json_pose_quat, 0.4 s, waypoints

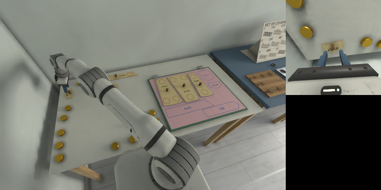R 696 465 57, 1 24 -97, -100 6 1, 40. Base. Camera -4 129 718, 60 -17 -78, -28 -96 0
{"arm": {"position": [0.696, 0.465, 0.057], "rotation": [0.086, -0.681, 0.722, 0.086], "gripper": 0.040}, "base": [0.000, 0.000, 0.000]}

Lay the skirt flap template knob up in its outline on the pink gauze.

{"arm": {"position": [0.699, 0.468, 0.032], "rotation": [0.085, -0.682, 0.722, 0.084]}}
